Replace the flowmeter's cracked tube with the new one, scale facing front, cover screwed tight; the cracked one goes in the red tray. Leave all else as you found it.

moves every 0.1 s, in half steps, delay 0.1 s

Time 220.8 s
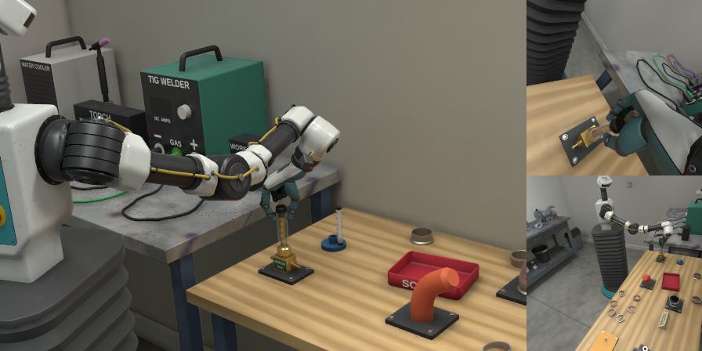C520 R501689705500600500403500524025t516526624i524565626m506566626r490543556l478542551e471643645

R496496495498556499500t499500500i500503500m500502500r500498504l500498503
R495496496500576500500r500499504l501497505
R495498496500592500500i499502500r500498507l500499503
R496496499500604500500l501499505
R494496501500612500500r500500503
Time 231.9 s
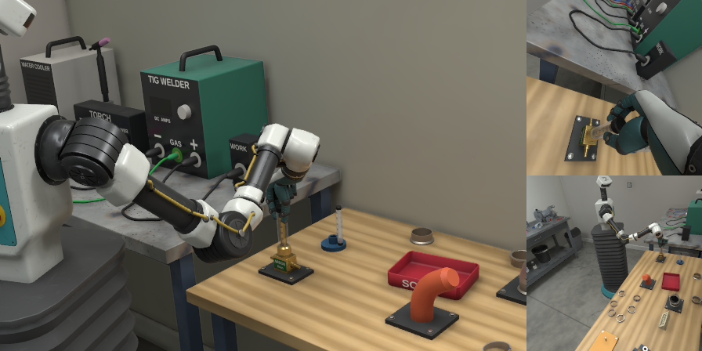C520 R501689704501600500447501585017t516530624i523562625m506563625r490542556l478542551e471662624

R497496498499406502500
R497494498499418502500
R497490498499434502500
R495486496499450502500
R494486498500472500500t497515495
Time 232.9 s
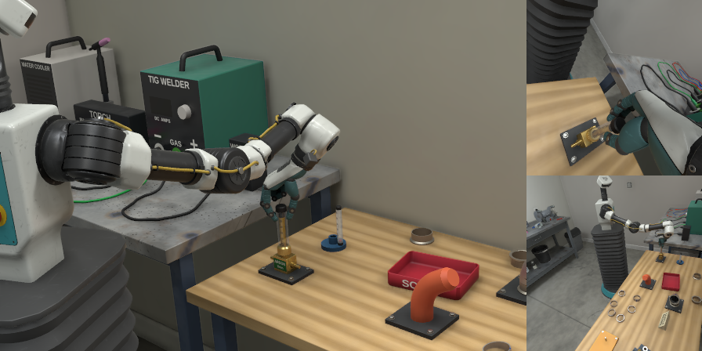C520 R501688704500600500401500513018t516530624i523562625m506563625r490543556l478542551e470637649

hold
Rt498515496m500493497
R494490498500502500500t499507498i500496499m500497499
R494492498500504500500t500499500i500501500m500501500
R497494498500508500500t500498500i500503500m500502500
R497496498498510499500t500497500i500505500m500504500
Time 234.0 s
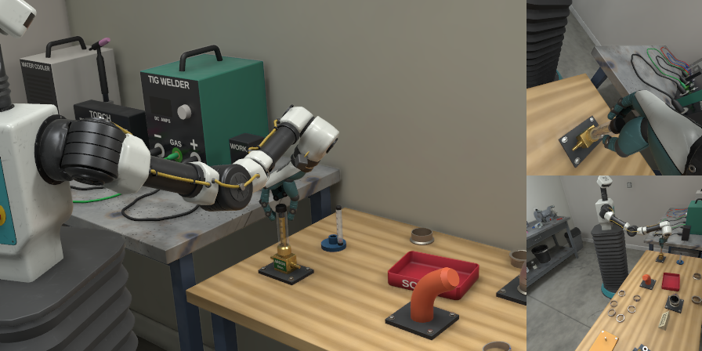C520 R501689704500600500407500537028t515525625i524568625m506568625r490542557l478542551e472647641

R494496498500602500500t499500500m501500500l501499505
R493496500500612500500r500500503l500500503
R494496501500616500500r500500502l500500503
R496496502503616500500r500500502
R496496502503618500500
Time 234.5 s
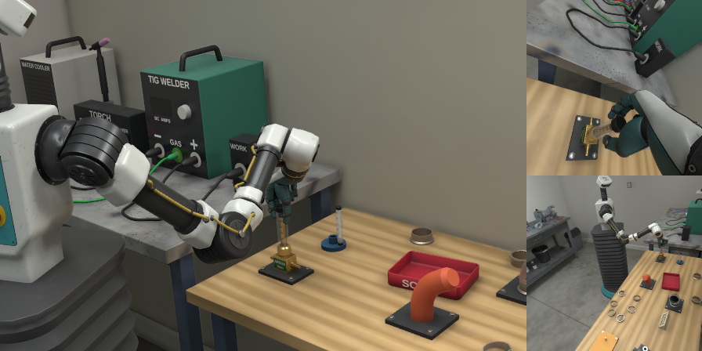C520 R501689704500600499467501594029t515524625i524568625m507569625r490541564l478540557e469665620

R496496502500618500500r500500502l501500501
R496496502500620500500r500500501
R499498502498618499500
R499498502498618499500
R499496502498618499500
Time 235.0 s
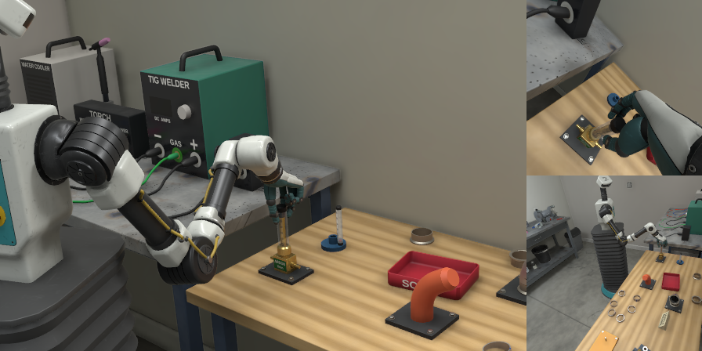C520 R501689705499600501561500579029t515524625i524568625m507569625r490541566l479539559e449675624

R497498500497618500500
R497496500496620499500
R497496500496618499500
R497496500497620500500
R497496500498618499500
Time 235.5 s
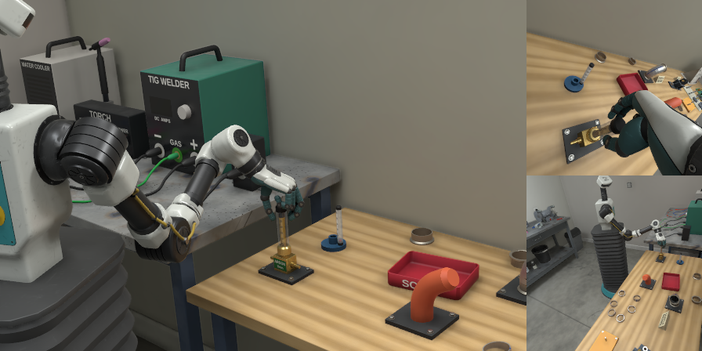C520 R501689705500600501600501492029t515524625i524568625m507569625r490541566l479539559e438668641

R498494499498608499500
R497494498498582499500
R498494496500554500500
R497494498500524500500
R497494498500508500500
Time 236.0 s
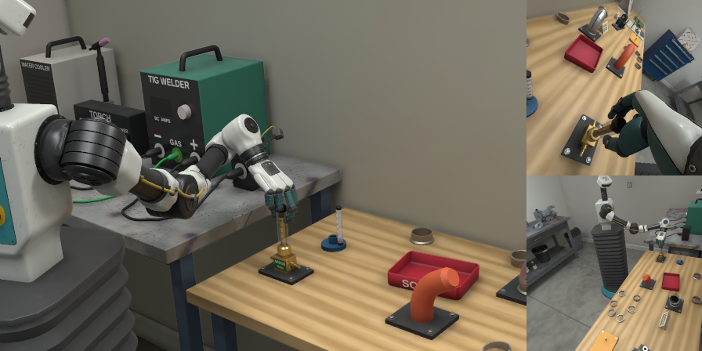C520 R501689705500600500565500424029t515524625i524568625m507569625r490541566l479539559e443651656

hold
hold
R497496500500496500500t500505500i500496500m500496500
R498496499500494500500t500506500i500495500m500495500
R498496499500492500500t500506500i500495500m500495500
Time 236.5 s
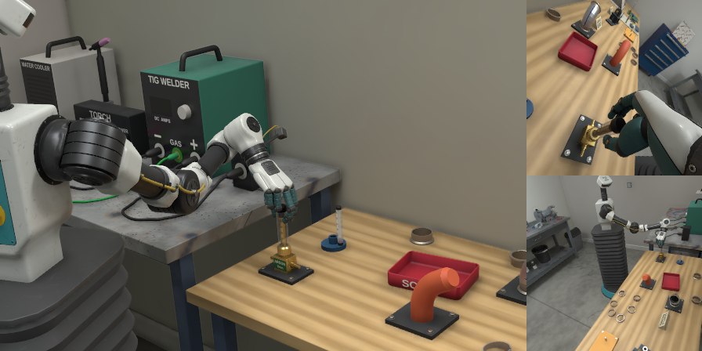C520 R501689705500600500563500422027t515526625i524568625m507568625r490541566l479539559e443650656

R497498498500490500500t500501500i500494500
R497498498500480500500i500494500m500500499
R497498498500466500500t500504499i500499499m500498499
R496498499500434500500t500510498i499498499m500496499r500500499l500500499
R496498499500404500500t501516496i499495498m499493498r500500497l500500497
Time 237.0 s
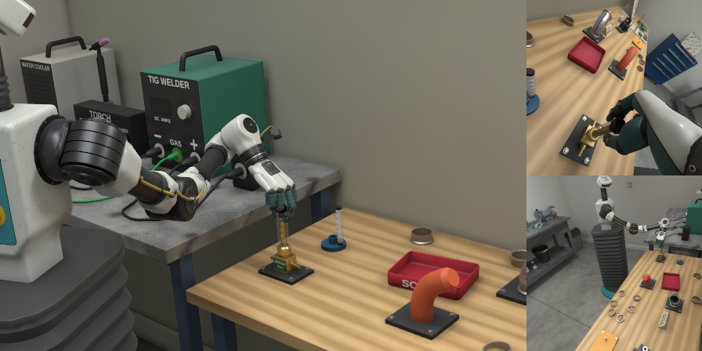C520 R501689705500600500573500432020t515528625i524562626m507564625r490541566l479539559e442654654

R496496499500386500500t501518494i499492497m499492497
R497496498501382498500r500500497l501501497
R497496498501382498500i498492497m500492497r500500497
R497496498501380498500t499512497i499494499m500494498l501501498
R498496499500382500500t499513496i499493498r500500497l500500498
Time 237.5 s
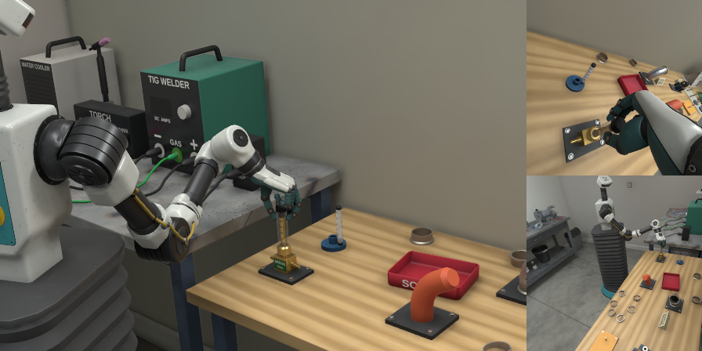C520 R501689705500600500599500515017t516530624i524562625m506563625r490540562l479540555e438671637

R498496499500382500500t499515496i499492498m500493498l500500498
R497496498500382500500t499517495r500501497l500500498
R497496498502382501500l500501498
R497496498500382503500t498517495m500493497r500501498
R497496498500382503500r500501498l500501499
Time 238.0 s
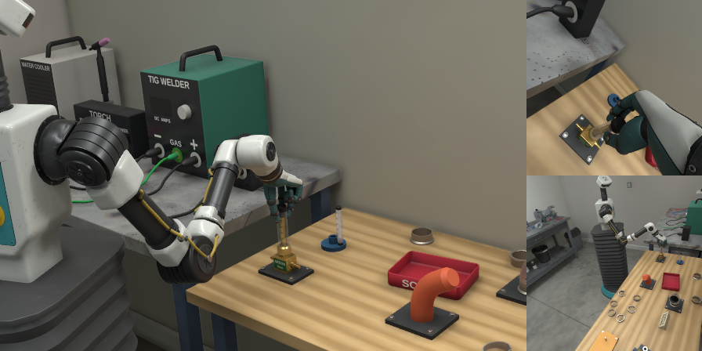C520 R501689705501600500542500591017t516530624i524562625m506563625r490541558l479541552e454674621

R500496497499382502500
R500496497499382502500
R500496497499380502500
R498496499500384503500
R498496499500396503500
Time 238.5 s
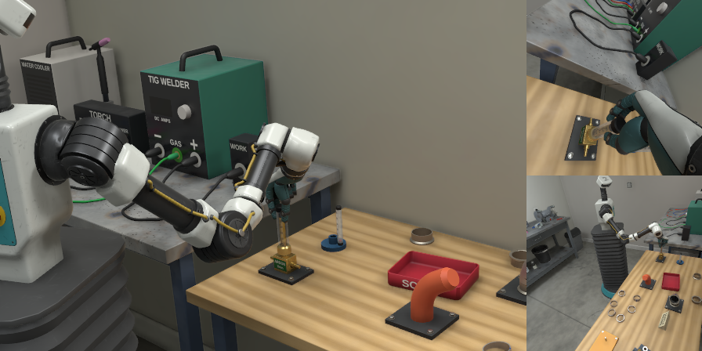C520 R501689704501600500447501585017t515530624i524562625m506563625r490542556l478542551e471662624

R498496499499408502500
R497496498499418502500
R495490496499432502500
R497488498497450500500
R497488498497472500500
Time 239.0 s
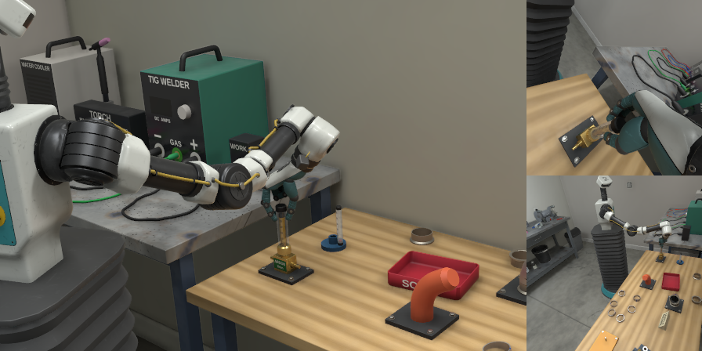C520 R501688704500600501403500526017t515530624i524562625m506563625r490542556l478542551e471643644

hold
hold
Rt498515495r500501500
R494490498500502500500t499507498i499496499m500496499
R494492498500504500500t501500500i500501500m500501500r500499500
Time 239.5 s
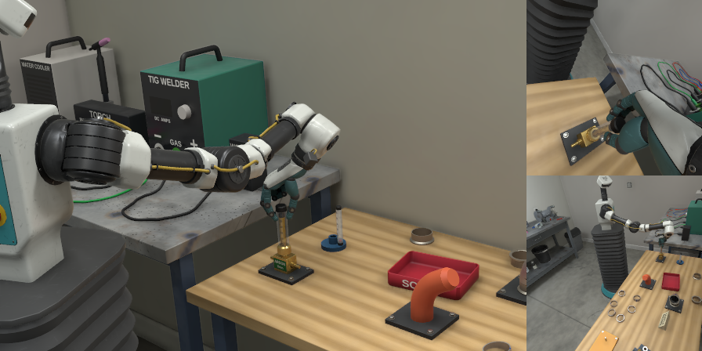C520 R501688704500600500401500513017t515530624i524562626m506564625r490542556l478542551e471637649

R495494496500506500500t500498500i500503500m500502500r500499500
R495496496498510499500t500497500i500504500m500504500
R495498496498520499500t499496500i500506500m500505500r500499502l500499502
R495500496500534500500m500503500r500499504l501498503
R498502496500556500500i499502500l501498505
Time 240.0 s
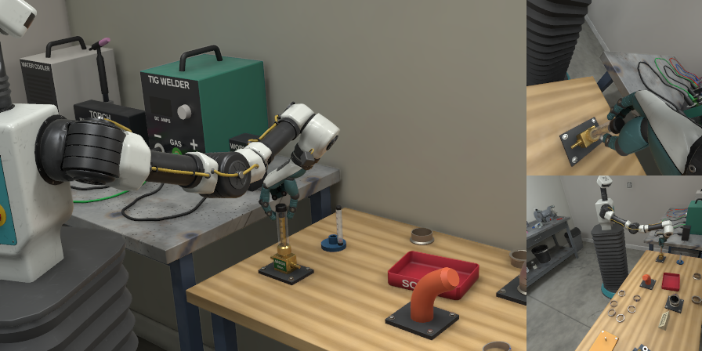C520 R501688705500600500402500521026t516526625i524567626m506568626r490541557l478541552e471641646

R497500498500574500500r500499506l500499504
R495498496500588500500
R494496498500602500500r500500504l500500502
R494496501500612500500
R494496501503616500500l500500502
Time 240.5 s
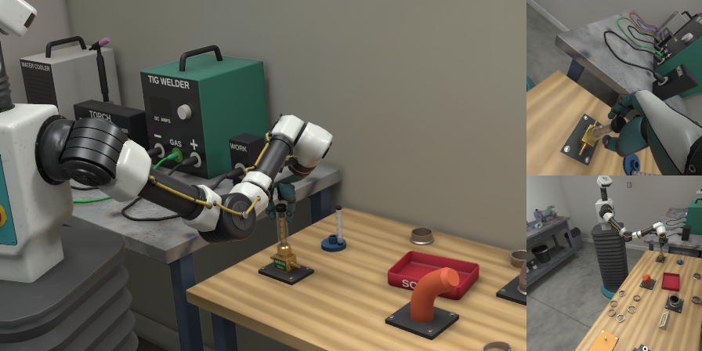C520 R501689704500600499434501575030t515524625i523569626m506569626r490540564l478539557e472659628

R496496502503616500500r500500501
R496496502500616500500l501500501
R498496503500618500500
R496496502500620500500
R497498500498618499500
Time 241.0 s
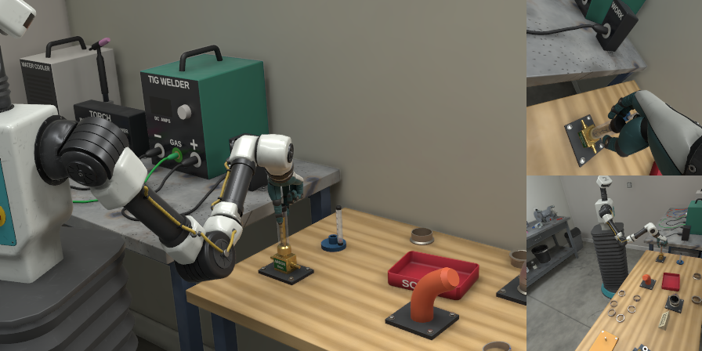C520 R501688705499600500535500594030t515524625i523569626m506569626r490540566l479539559e454674621

R497496500498618499500
R499498502498618499500
R499498502498618499500
R497496500496618499500
R497496500497618500500
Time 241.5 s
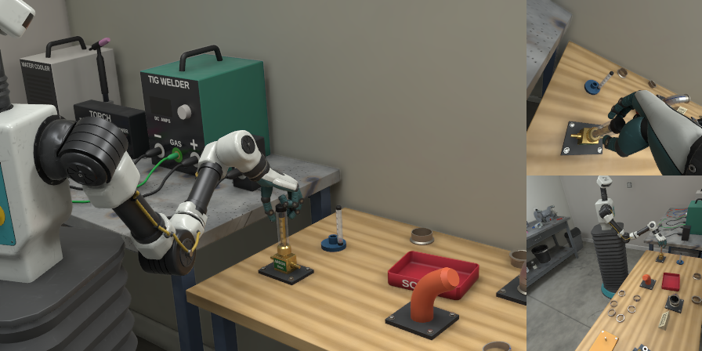C520 R501689705500600501598500522030t515524625i523569626m506569626r490540566l479539559e438671637

R497496500497620500500
R497496500497618500500
R498494499498608499500
R497494498498582499500
R498494496498552499500
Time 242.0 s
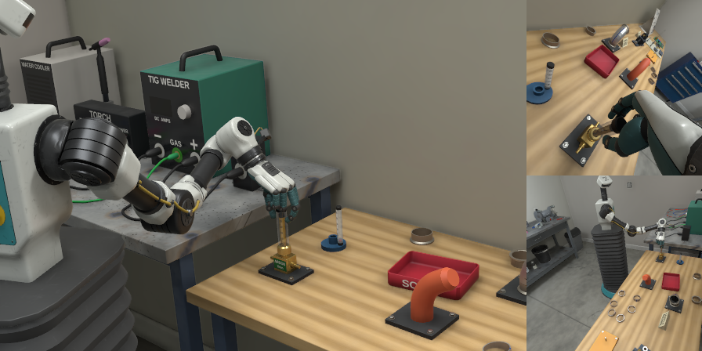C520 R501689705500600500579500439030t515524625i523569626m506569626r490540566l479539559e441657652

R497494498500524500500
hold
hold
R498496499500500500500
hold
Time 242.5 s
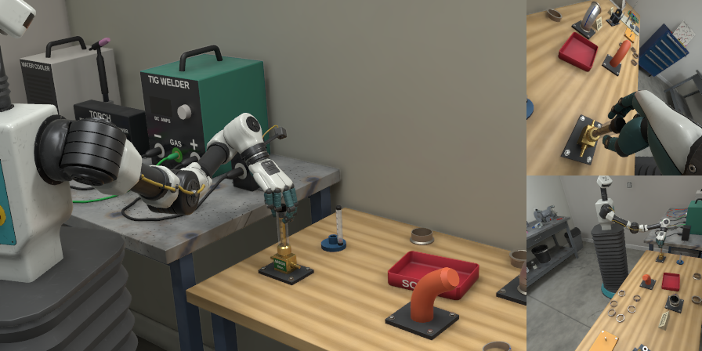C520 R501688705500600500563500422030t515524625i523569626m506569626r490540566l479539559e443650656

hold
R496496499500498500500t500505500i500495500m500496500
R496496499500496500500t500507500i500494500m500494500
R496496499500492500500i500493500m500494500
R497496498500490500500i500493500m500494500
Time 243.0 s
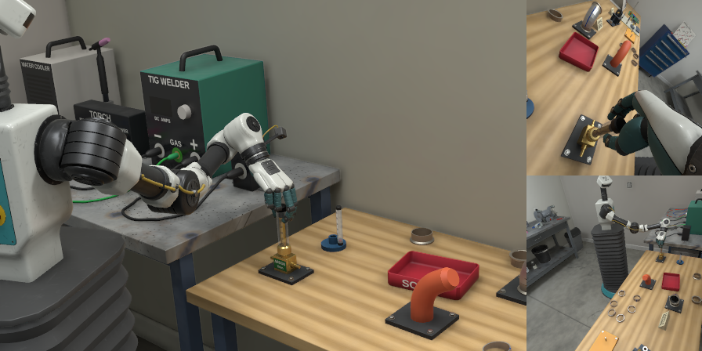C520 R501688705500600500564500423022t515528625i523565626m506566626r490540566l479539559e443650656

R497496498500480500500t500505499i500497499m500497499
R496498499500464500500t501512496i499496498m500495497r500500498l500500499
R496498499500434500500t501518494i499494497m500493496r500500497l500500497
R496498499502404501500t500518494i499492497
R497496498501388498500m500492497r500500497l501500497
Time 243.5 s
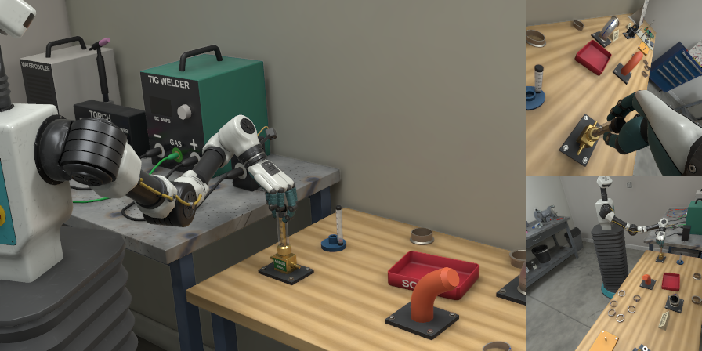C520 R501689705499600500581500442018t516530624i524563626m506564626r491540564l479539558e441657652

R497496498501382498500r500500497
R497496498501382498500l500501498
R497496498500382500500r499500497l500500498
R497496498500382500500
R498496499500382500500t499516495r500501497l500501498
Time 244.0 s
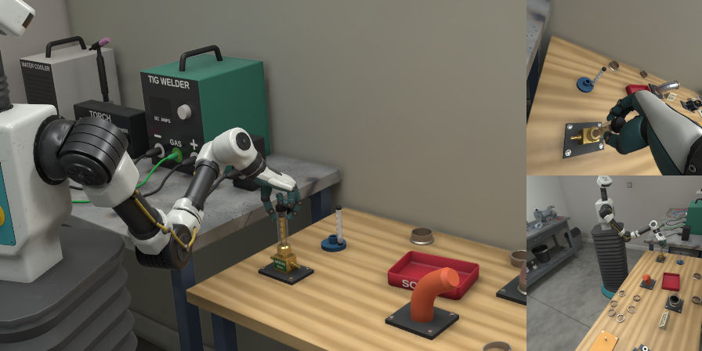C520 R501689705500600500594500534017t516531624i524562625m506564625r490540560l479540554e440673634

R498496499500382500500
R497494498500382500500
R497496498502382501500r500501499l500501499
R498496499500382503500
R500496497500382503500
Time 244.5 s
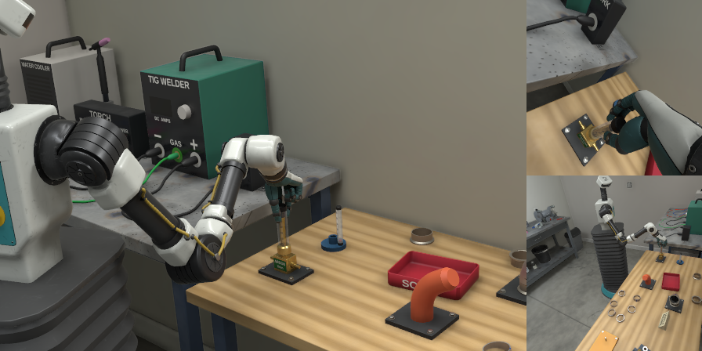C520 R500688704501600500523500597017t516530624i524562625m506564625r490541557l479541552e458673619

R498496496499382502500r499501499
R498496499499382502500
R498494499499382502500
R498494499500394503500
R497496498500406503500
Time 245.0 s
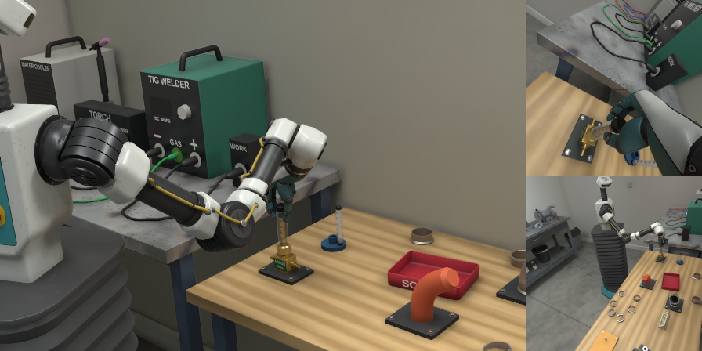C520 R501688704501600500425501566017t516530624i524562625m506564625r490542556l478542551e472654633

R497494498499418502500
R495490496500434500500
R497488498500452500500
R497488498500474500500
hold
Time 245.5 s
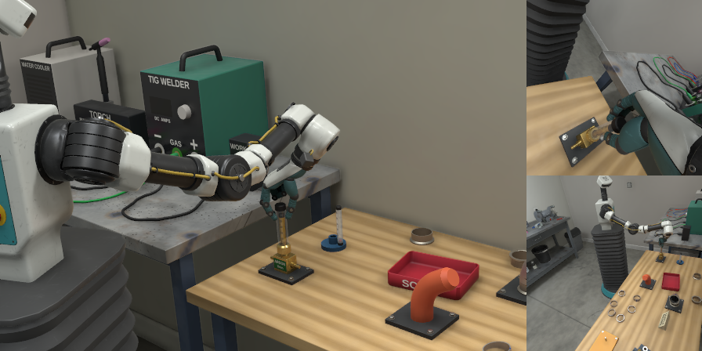C520 R501688704500600500402500517017t515531624i524562625m506564626r490542556l478542551e471639647

hold
hold
hold
hold
R497490500501514498500
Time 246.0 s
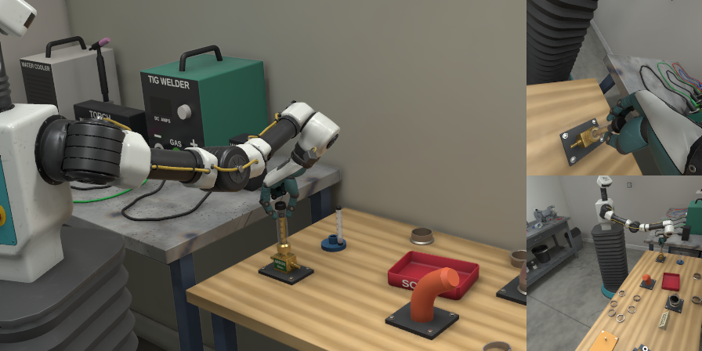C520 R501687704500600500401500513017t515531624i524562625m506564626r490542556l478542551e471637649

R496484499501528498500
R498478496500544500500
R497472498500554500500t501516495m500490496r500501499
R497462498500556500500
R494454501500552500500
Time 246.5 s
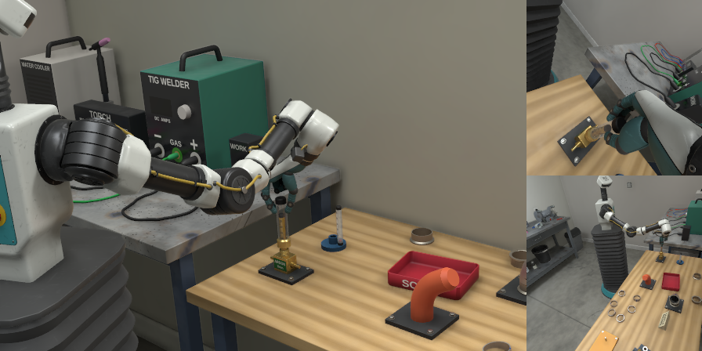C520 R501682704501600500412500547017t515531624i524562625m506564626r490543556l478542551e473649638

R497442500500544500500
R496432502500536500500
R498424499500532500500
R497422498500530500500
R500422497500530500500
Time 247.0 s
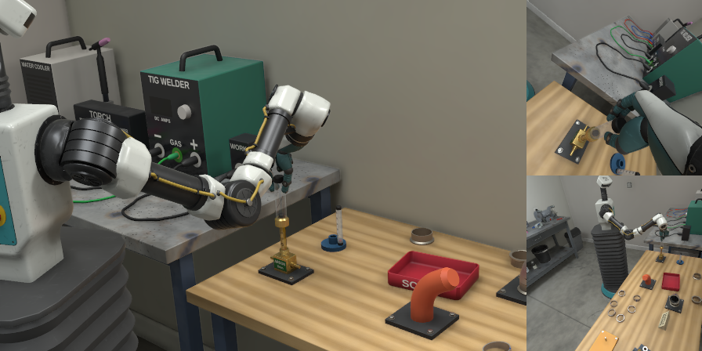C520 R501668705501600500429500570017t515531624i524562625m506564626r490543556l478542551e475651633

R503426492502530501500
R525442474502530501500
R549466449500528500500
R567492431500524500500
R573512427499520502500
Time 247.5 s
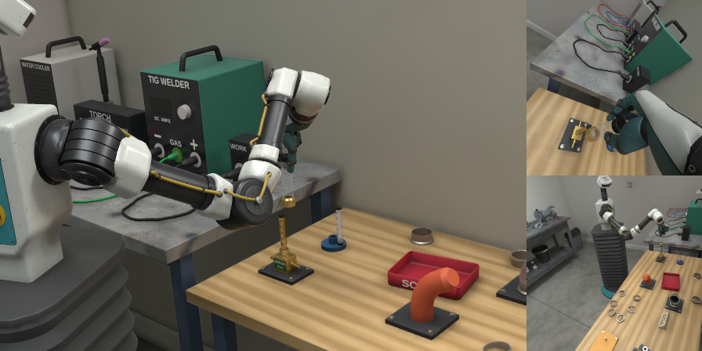C520 R509656697500600500450500587017t515531624i524562625m506564626r490543556l478542551e484648622

R564540435500516500500
R547566451500512500500
R526590469
R510602487t502516495
R500608497
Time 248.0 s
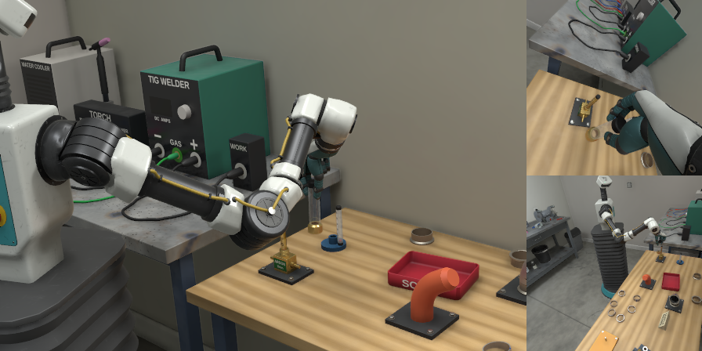C520 R520673686500600500458500591017t515531624i524562625m506564626r490543556l478542551e488651606

R497608500
R497606498
R497596498
R497574498
R496550499
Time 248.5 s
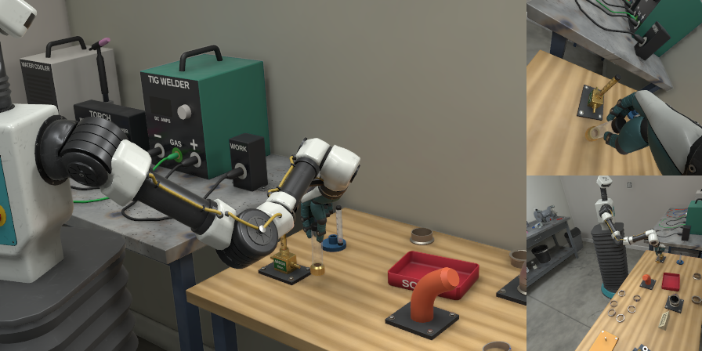C520 R520697686500600500457500591017t516531624i524562625m506564626r490543556l478542551e483658605

R497528500
R497514500
R498504499
hold
hold
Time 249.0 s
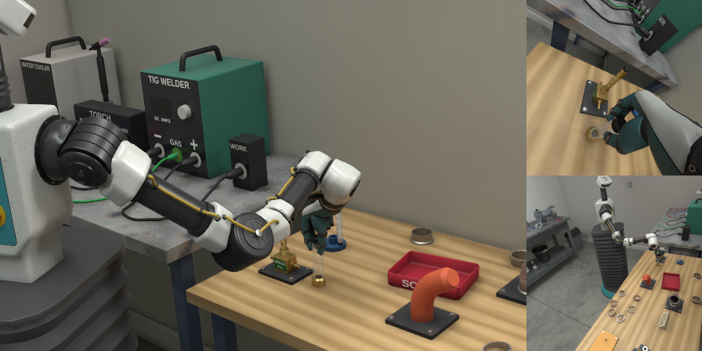C520 R520703686500600500457500591017t516531624i524562625m506564625r490543556l478542551e481660606

Rt501508498i499496499m500495498
Rt499500500i500500501m500500501
Rt500498500i500502500m500502500
Rt500496500i500504500m500504500
Rt500493499i500509499m500508499r500499502l500499501
Rt499493500i500509500r500497503l500500503
Rt499496500i500505500m500504500r500498506l500499504
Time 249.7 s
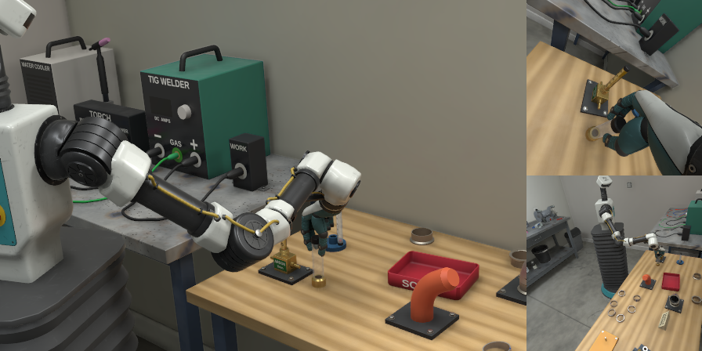C520 R520703686500600500458500591027t516525624i524567625m506569625r490542556l478542551e480660606

Rr500499504
R496484499l501498505
R496464499m500499500r500500502l501498503
R498438499r500500502l501499503
R498414499r500500502
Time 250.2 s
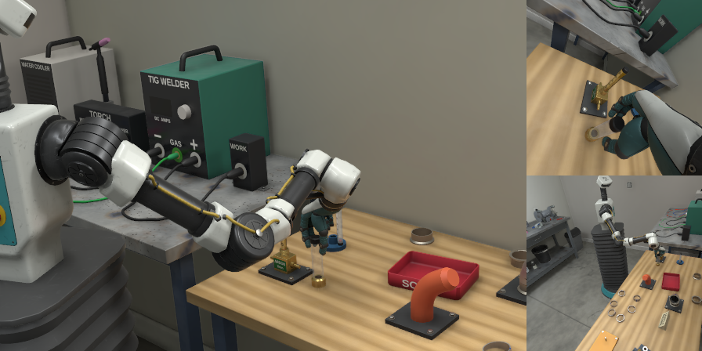C520 R520701686500600500458500591036t515521624i524572625m506573625r490540562l479539558e481659606

R494400501r500500502
R489398504r500500502
R474414521r500500502
R453442542
R433472562
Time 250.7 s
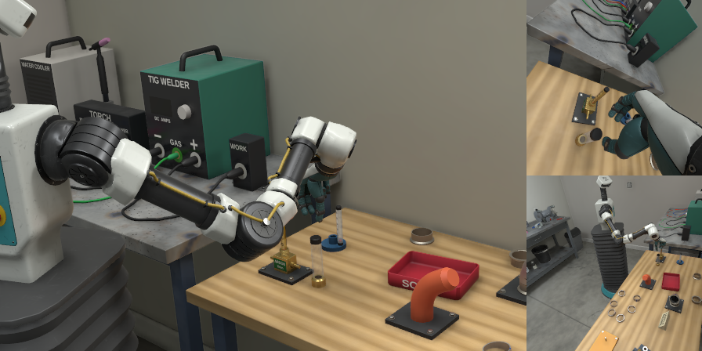C520 R519680688500600500458500591036t515521624i524572625m506572625r490540565l479539559e485654606

R423492569
R429508564
R441526551
R460540533
R479548514
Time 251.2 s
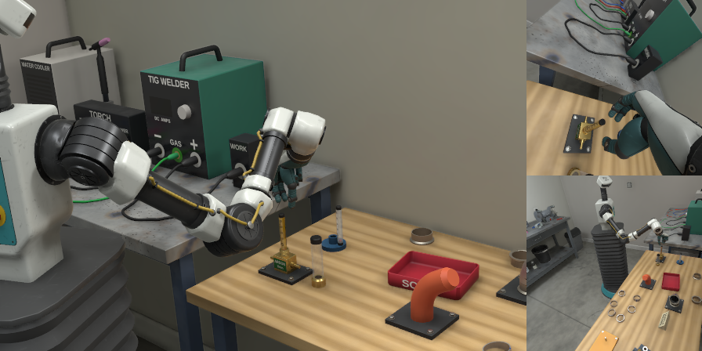C520 R503679703500600500458500591036t515521624i524572625m506572625r490540566l479539559e474660621

R493548502
R498546499
R498534499
hold
hold
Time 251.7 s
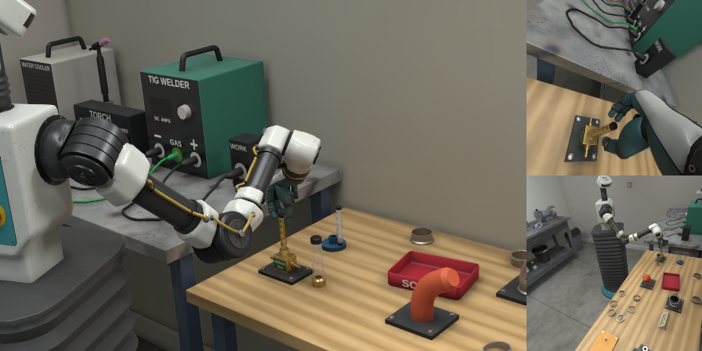C520 R501691705500600500458500591036t515521624i524572625m506572625r490540566l479539559e470664622

hold
hold
Rt500505500i500495500m500495500
hold
Rt500505500i500495500m500495500
Rt500504500i500495500m500495500
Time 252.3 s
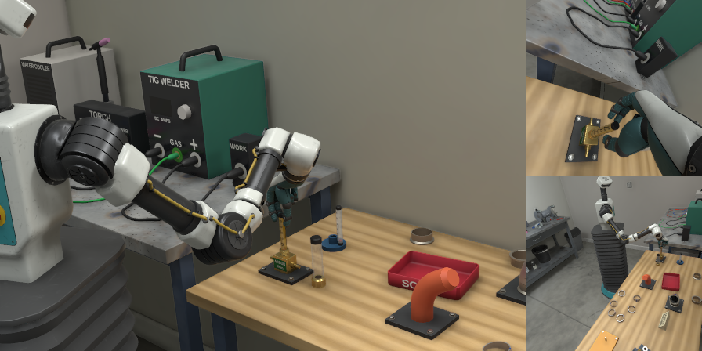C520 R501691705500600500458500591027t515526624i524568625m506567625r490540566l479539559e470664622

Rt500504500i500495500m500495500
Rt500504500i499495500m500495500
Rt500504500i499495500m500495500
Rt500504500i500495500m500495500
Rt500504500i500495500m500494500
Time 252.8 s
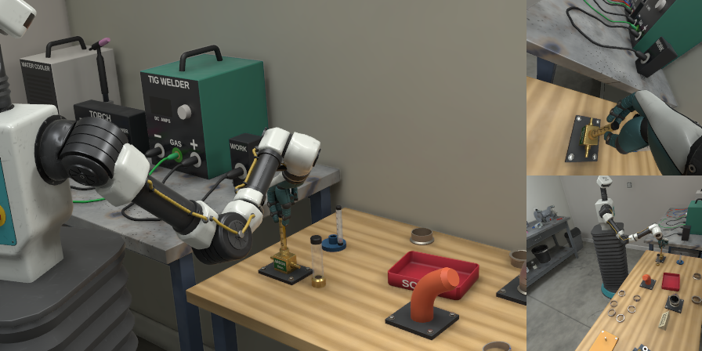C520 R501691705500600500458500591012t515532624i524559625m506559626r490540566l479539559e470664622

Rt500504500i500495500m500494500
Rt499500500i500495500m500497500
Rt500505498i499498499m500498498
Rt501513496i499496498m499495497r500501498l500500498
Rt502520493i498493496m499492495r500500497
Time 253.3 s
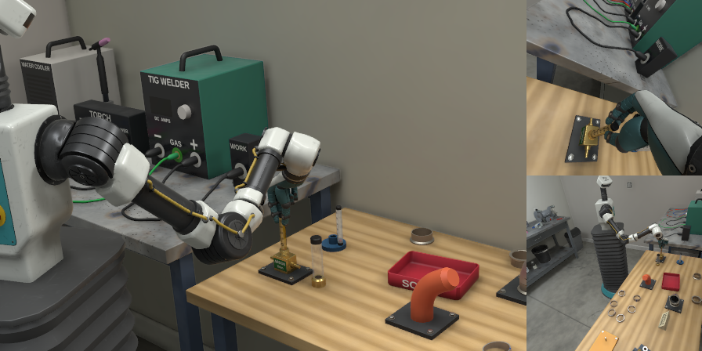C520 R501691705500600500458500591008t515533624i524556626m506556625r490540566l479539559e470664622

Ri498492497r500500497l501500497
R496488499t502518494i498491497m500491496r500500497
R496480499r500500497l501501498
R497472500i498490496r500500497l500500498
R497464500r500500497l500500498
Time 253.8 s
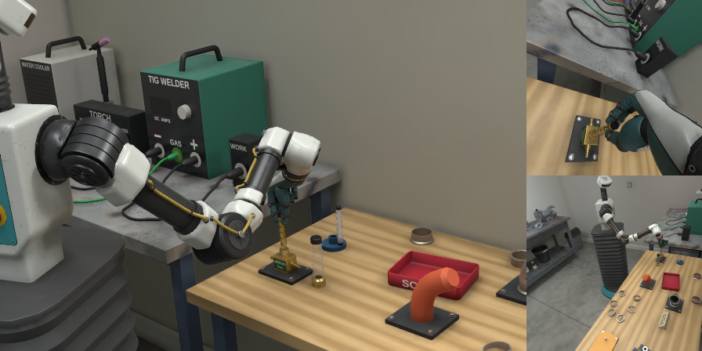C520 R501690705500600500458500591006t515535624i524557626m507556626r490540561l479540555e470664622

R497458498
R497444498r500501497l500501498
R497426498
R498420499
R498416499r499501499l500501499
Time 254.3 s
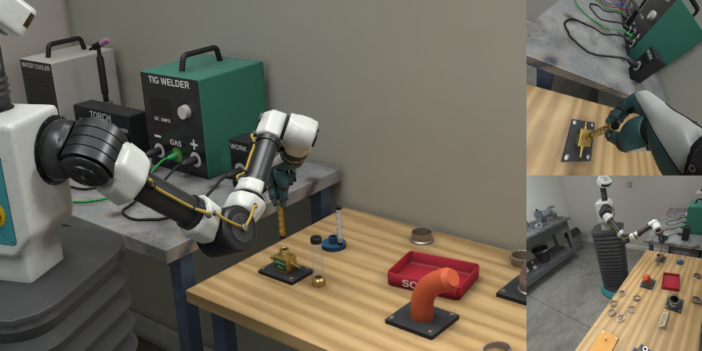C520 R501678705500600500458500591006t515535624i523556625m507555625r490541557l479540552e472661623

R497414500
R496424499
R494442498r500501499l500501499
R495468496
hold
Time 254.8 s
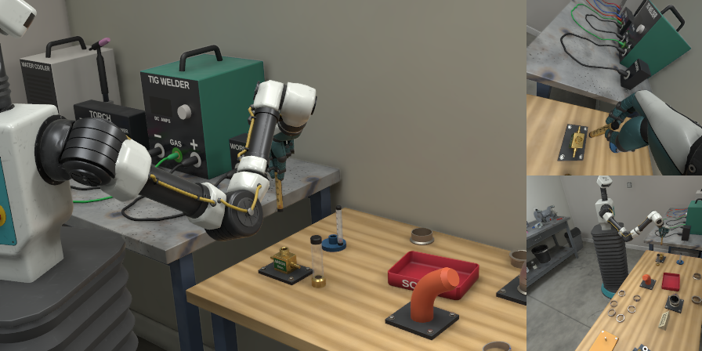C520 R501661705500600500458500591006t515535624i523556625m507555625r490542556l478542551e476655628

hold
hold
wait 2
B506497500
B516493500
B527489499
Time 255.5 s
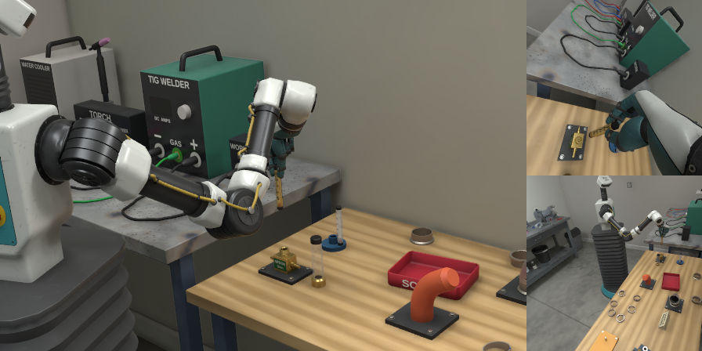C520 R501660705500600501458500591006t515535624i523556625m507555625r490542556l478542551e478654630

R507504510 B534487499
B536485500
B533486500
B526489500
B515494500
